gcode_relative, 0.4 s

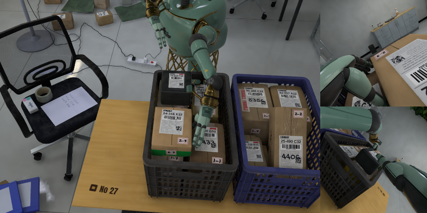R 288 92 344, 6 27 -96, 53 81 26, 23, tips 47 87 62, 22 118 85, 3 129 86. L 504 518 270, 38 -5 -92, -66 -71 -23, 81, tips 13 10 103, 18 -89 104, 3 -90 105. Camera 1054 954 1160, -45 -51 -73, -75 66 0

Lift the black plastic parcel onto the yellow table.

T1 G91 G1 X-0.8 Y6.5 Z-5.6 A0.3 B0.4 C1.5 S22.9
T2 G91 G1 X-2.8 Y3.1 Z4.7
